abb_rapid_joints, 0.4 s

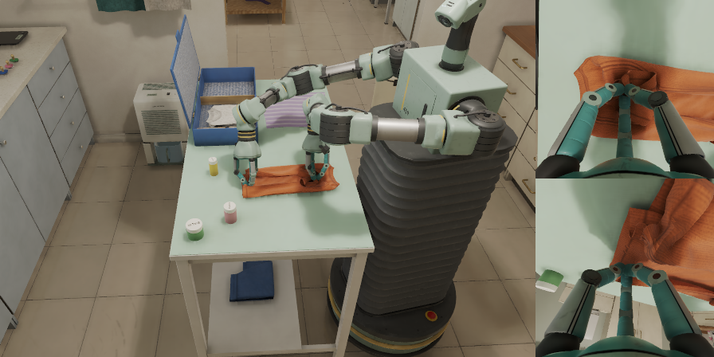R joints 69 27 -72 71 111 -83 -101, 611 -96 870, 8 45 -89, -95 29 6, 0, tips 0 -7 148, 4 3 146, -6 7 148. L joints 91 -15 -111 88 128 -110 -9, 377 -79 876, 7 37 -93, 84 48 25, 2, tips 0 7 148, 8 -5 149, -9 -6 148. Torso joints 382. Base. Camera 777 989 1855, -16 -73 -66, -98 22 -1
T_ROB_R: MoveAbsJ [68.6,27.4,-72.2,71.1,110.9,-82.9,-100.8], vmax, fine, tool0;
T_ROB_R: g_MoveTo 0.0;
T_ROB_R: Set_thumb [0.0,-6.9,147.8];
T_ROB_R: Set_index [4.2,3.1,145.9];
T_ROB_R: Set_middle [-6.3,7.1,148.0];
T_ROB_L: MoveAbsJ [90.6,-15.2,-111.4,88.3,127.8,-110.3,-9.1], vmax, fine, tool0;
T_ROB_L: g_MoveTo 2.1;
T_ROB_L: Set_thumb [0.0,7.1,148.1];
T_ROB_L: Set_index [7.5,-5.0,148.8];
T_ROB_L: Set_middle [-9.5,-5.6,148.3];
Set_torso [381.7];
Set_base [0.0,0.0,0.0];

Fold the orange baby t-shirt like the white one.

T_ROB_R: MoveAbsJ [68.7,27.8,-72.0,71.4,111.3,-83.2,-100.8], vmax, fine, tool0;
T_ROB_R: g_MoveTo 33.3;
T_ROB_R: Set_thumb [0.0,-24.5,146.6];
T_ROB_R: Set_index [22.1,12.5,146.4];
T_ROB_R: Set_middle [-21.9,13.1,146.3];
T_ROB_L: MoveAbsJ [90.9,-15.7,-111.2,87.8,128.3,-110.5,-9.2], vmax, fine, tool0;
T_ROB_L: g_MoveTo 34.3;
T_ROB_L: Set_thumb [0.0,25.7,146.4];
T_ROB_L: Set_index [22.7,-13.2,146.8];
T_ROB_L: Set_middle [-22.8,-13.0,146.4];
Set_base [0.0,-0.1,0.0];
